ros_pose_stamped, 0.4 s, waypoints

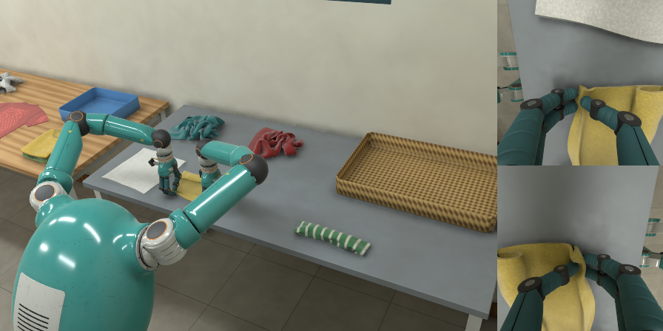R 507 -101 15, 0 1 -100, -100 1 0, 5, tips 0 -10 142, 12 12 144, -12 12 144. L 503 89 15, 1 0 -100, 100 0 1, 2, tips 0 9 141, 12 -11 144, -12 -11 144. Base. Camera -638 -1022 1153, 69 45 -56, 49 -87 -10
right_pose: {position: {x: 0.5067, y: -0.1015, z: 0.0151}, orientation: {x: -0.703, y: 0.711, z: 0.003, w: 0.006}}
right_gripper: {position: 0.0053}
right_thumb: {thumb_x: 0.0000, thumb_y: -0.0104, thumb_z: 0.1416}
right_index: {index_x: 0.0115, index_y: 0.0124, index_z: 0.1442}
right_middle: {middle_x: -0.0115, middle_y: 0.0117, middle_z: 0.1440}
left_pose: {position: {x: 0.5029, y: 0.0890, z: 0.0149}, orientation: {x: 0.707, y: 0.707, z: 0.003, w: 0.005}}
left_gripper: {position: 0.0024}
left_thumb: {thumb_x: 0.0000, thumb_y: 0.0087, thumb_z: 0.1411}
left_index: {index_x: 0.0115, index_y: -0.0109, index_z: 0.1437}
left_middle: {middle_x: -0.0115, middle_y: -0.0107, middle_z: 0.1437}
base: {forward: 0.0000, left: 0.0000, turn_left: 0.000}

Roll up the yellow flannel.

right_pose: {position: {x: 0.5058, y: -0.1021, z: 0.0111}, orientation: {x: -0.703, y: 0.711, z: 0.004, w: 0.004}}
right_gripper: {position: 0.0000}
right_thumb: {thumb_x: 0.0000, thumb_y: -0.0062, thumb_z: 0.1423}
right_index: {index_x: 0.0115, index_y: 0.0082, index_z: 0.1441}
right_middle: {middle_x: -0.0115, middle_y: 0.0070, middle_z: 0.1442}
left_pose: {position: {x: 0.5028, y: 0.0889, z: 0.0119}, orientation: {x: 0.707, y: 0.707, z: 0.002, w: 0.004}}
left_gripper: {position: 0.0089}
left_thumb: {thumb_x: 0.0000, thumb_y: 0.0151, thumb_z: 0.1459}
left_index: {index_x: 0.0115, index_y: -0.0140, index_z: 0.1471}
left_middle: {middle_x: -0.0115, middle_y: -0.0137, middle_z: 0.1470}
base: {forward: -0.0001, left: -0.0002, turn_left: 0.000}
